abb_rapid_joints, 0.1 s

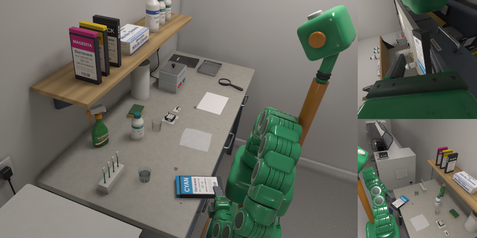R joints -85 16 -7 24 -16 34 72, 182 343 53, 40 -87 -29, -12 27 -96, 64. Camera 103 1164 1016, 25 -77 -59, -93 -36 8
MoveAbsJ [-84.8,16.2,-7.1,24.1,-15.6,34.4,71.5], vmax, fine, tool0;
g_MoveTo 64.3;

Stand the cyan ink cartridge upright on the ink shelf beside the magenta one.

MoveAbsJ [-83.9,18.8,-8.1,22.9,-15.6,36.1,72.8], vmax, fine, tool0;
